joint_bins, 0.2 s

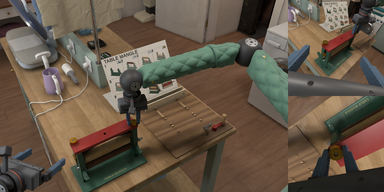R joints 104 21 -96 99 -78 87 -82, 726 88 226, 0 0 -100, 35 94 0, 28. L joints -45 83 62 119 -47 49 -41, 629 471 365, 53 -76 -37, -82 -58 0, 110. Torso joints 687. Base. Camera 1 536 1032, 65 -45 -62, -58 -81 -1

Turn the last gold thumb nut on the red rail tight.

132 127 123 128 132 125 195 0 128 128 128 128 128 128 128 255 128 128 128 128
